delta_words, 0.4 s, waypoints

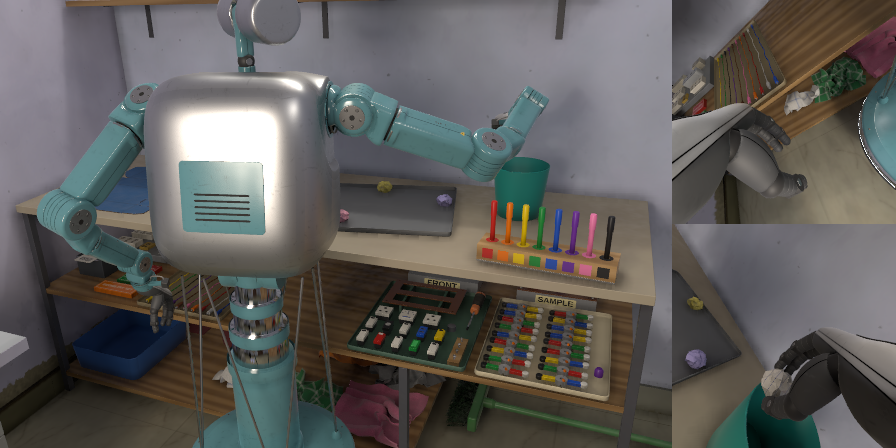R 443 492 1717, -3 96 29, -9 -29 95, 38, tips 16 19 124, 24 70 125, 7 72 125. L -516 892 1494, -5 97 -25, -19 -26 -95, 46, tips 15 -16 124, 21 -77 125, 4 -77 125. Base. Camera 1456, -1 38 93, 100 4 0

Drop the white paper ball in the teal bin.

R right 64 down 9 away 11 tipaway 4 cw 12 close 16t500507499i499496500m500497499 L right 0 open 1t500500500i500500500m500500500
